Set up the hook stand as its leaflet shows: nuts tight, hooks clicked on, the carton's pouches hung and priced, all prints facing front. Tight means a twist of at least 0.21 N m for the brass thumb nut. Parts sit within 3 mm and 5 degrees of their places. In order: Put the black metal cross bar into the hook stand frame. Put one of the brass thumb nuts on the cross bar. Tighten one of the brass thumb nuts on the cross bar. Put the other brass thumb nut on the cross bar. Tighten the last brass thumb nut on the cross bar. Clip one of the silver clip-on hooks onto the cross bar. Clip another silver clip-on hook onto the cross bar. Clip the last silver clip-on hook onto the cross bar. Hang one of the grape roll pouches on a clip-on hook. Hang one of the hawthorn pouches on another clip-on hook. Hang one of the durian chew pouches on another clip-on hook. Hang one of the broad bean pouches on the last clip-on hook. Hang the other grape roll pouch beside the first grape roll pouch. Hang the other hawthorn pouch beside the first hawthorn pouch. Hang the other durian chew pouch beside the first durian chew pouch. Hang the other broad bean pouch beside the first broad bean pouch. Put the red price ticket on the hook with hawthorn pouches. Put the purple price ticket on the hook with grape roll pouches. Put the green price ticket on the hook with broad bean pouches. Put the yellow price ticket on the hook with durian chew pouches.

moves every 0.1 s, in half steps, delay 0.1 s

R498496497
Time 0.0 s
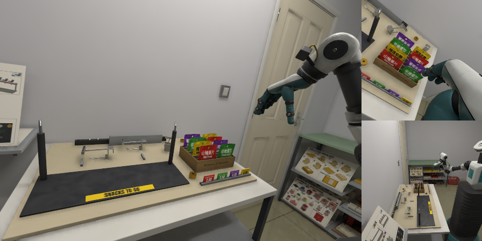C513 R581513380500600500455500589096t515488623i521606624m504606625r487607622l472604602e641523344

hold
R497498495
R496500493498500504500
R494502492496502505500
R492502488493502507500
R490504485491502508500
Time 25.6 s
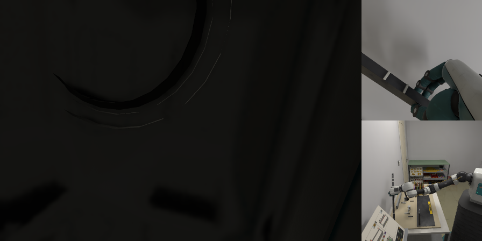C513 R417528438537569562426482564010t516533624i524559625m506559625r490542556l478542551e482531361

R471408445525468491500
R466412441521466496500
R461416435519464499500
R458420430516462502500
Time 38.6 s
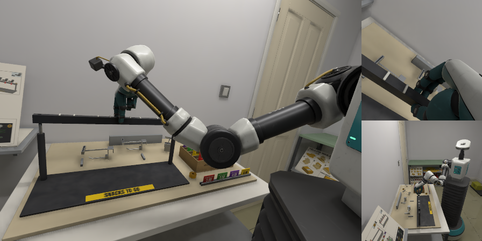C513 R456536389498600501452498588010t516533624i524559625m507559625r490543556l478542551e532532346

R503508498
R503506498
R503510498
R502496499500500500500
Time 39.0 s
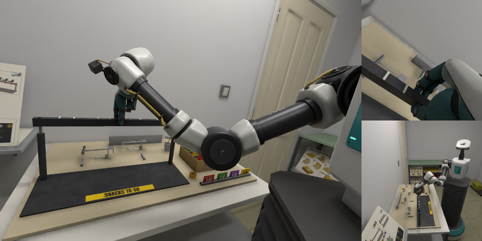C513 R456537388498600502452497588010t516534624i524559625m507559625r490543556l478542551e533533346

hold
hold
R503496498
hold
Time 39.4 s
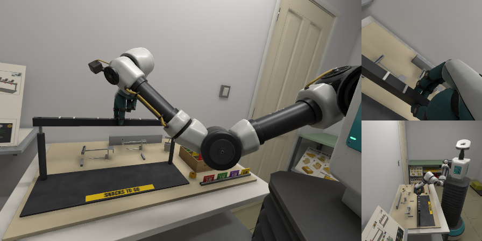C513 R456537389498600502452497588010t516533624i524559625m507559625r490543556l478542551e533533346

hold
R502494496500500500500
R502496496
R502500496
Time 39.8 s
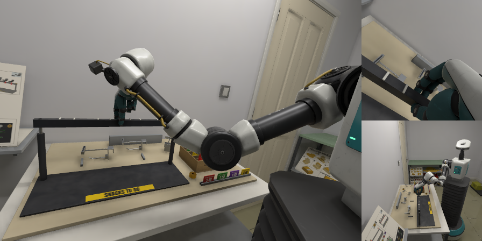C513 R456538389498600502452498588010t516533624i524559625m507559625r490543556l478542551e533533346

R503504498
R503506498
R502506499
R501506497
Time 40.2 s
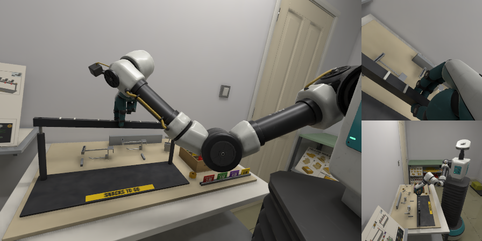C513 R456539389498600502452498588010t516534624i524559625m507559626r490543556l478542551e534534346

R501506497
R502506496
R503508498
R503508498
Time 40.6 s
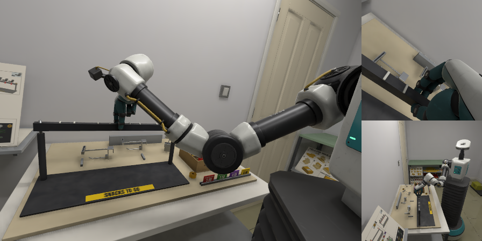C513 R456542389498600502452498588010t516534624i524559625m507559626r490543556l478542551e534535346

R503506498t501513496i499494498m499494498
R501500497t500501500i500499500m500499500
R501500497t500498500i500502500m500502500
Rt500496500i500504500m500504500
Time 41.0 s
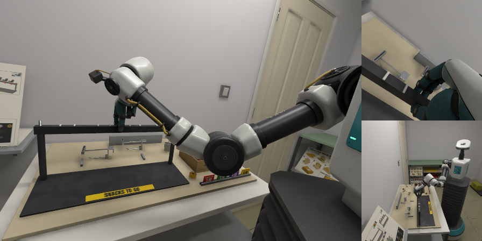C513 R456543389498600502452497588012t516533624i524560625m507559626r490543556l478542551e535536346

Rt500494500i500507500m500509500r500499502l500499501
Rt500494500m500507500l500498504
Rt499497500r500498506l501497504
Rm499500499r500499504l501499505
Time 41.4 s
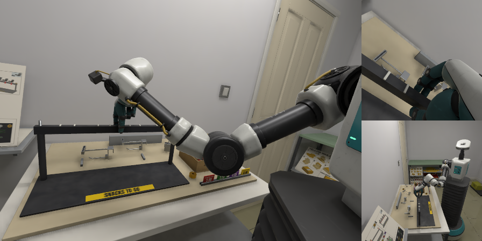C513 R456544389498600502452498588025t516527624i524566625m507567626r490542558l478541552e535536346

hold
Ri499500500r500500502l500500503
Rr500500502
Rr500500502l500500502
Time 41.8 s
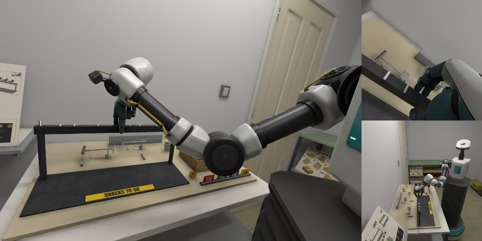C513 R456544389498600502452498588026t515526624i524567625m506567625r490541563l478539558e535536346

Rr500500502
R503494498r500500502l501500501
R503478498
R506460501501498497500t500495500i500505500m500506500
R517446522497488495500i500506500
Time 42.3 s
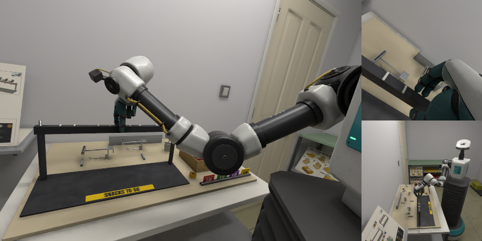C513 R456542389498600502452498588027t515526624i523567625m506567625r490541565l479539560e535536346

R535444549493480490500
R552460574493476490500t500498500
R558486584493478493500
R563508588494482494500
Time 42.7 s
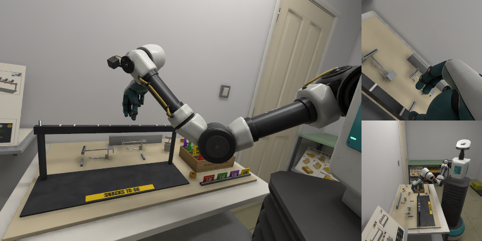C513 R464533400504600498441504580037t515521624i523573625m506573625r490541565l479539560e533533355

R562518586495486496500
R561528584496488498500
R560532583497488499500
R560534583498488501500
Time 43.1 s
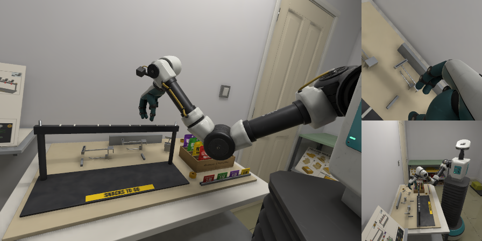C513 R475537416507600495434508574038t515520624i523573625m506573625r490541565l479539560e542539374

R558536584498490501500
R558540584498492501500
R557542582501492502500
R556542580501492502500
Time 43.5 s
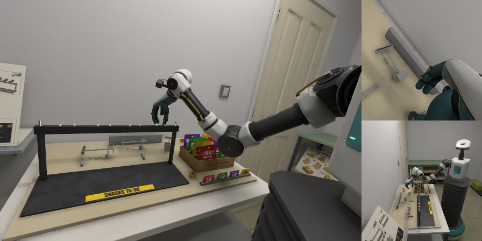C513 R486546433507600494428509569038t515520624i523573625m506573625r490541565l479539560e559543393

R556542580499492503500
R557544582499492503500
R557544582501492504500
R556546583502492503500
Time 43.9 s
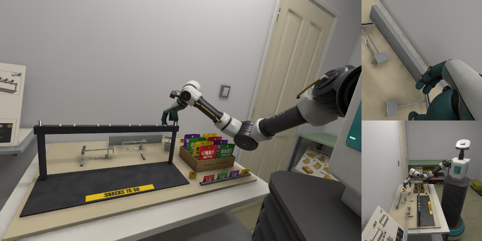C513 R499557453506600495424508564038t515520624i523573625m506573625r490541565l479539560e580541409

R555544581503492505500
R552544581503492505500
R553544583503492505500
R549544580503492505500
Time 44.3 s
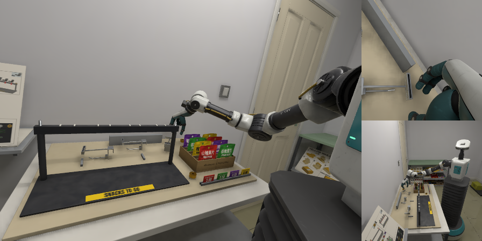C513 R510567470504600497420505559038t515520624i523573625m506573625r490541565l479539560e597532419

R547540577504492507500
R536530560506492506500
R525518541505494504500
R512506518
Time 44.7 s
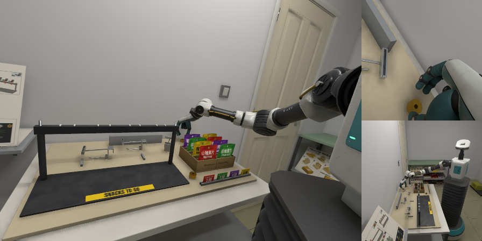C513 R518575485500600499416501555038t515520624i523573625m506573625r490541565l479539560e602527423

hold
R501496497
hold
hold
R502512499
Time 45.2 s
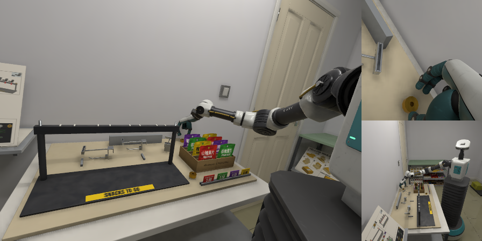C513 R519575486500600500416500554038t515520624i523573625m506573625r490541565l479539560e602527423

R502528499
R502536496
R502532496
R501518497
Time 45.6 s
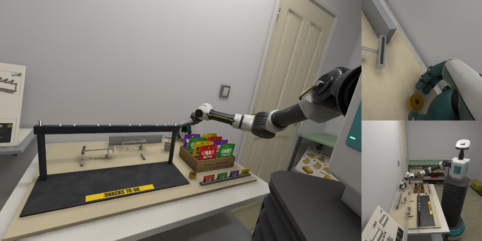C513 R519580487500600500416500554038t515520624i523573625m506573625r490541565l479539560e601530421

R501506497
hold
Rt500505500i500495500m500496500
hold
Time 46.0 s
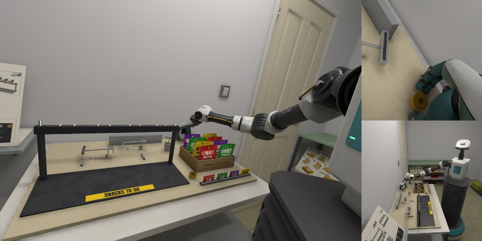C513 R519583487500600500416500554037t515521624i523573625m506573625r490541565l479539560e600531420

Rt500505500i500495500m500496500
Rt500504500i500495500m500496500
Rt500504500i500495500m500496500
Rt500504500i500495500m500496500
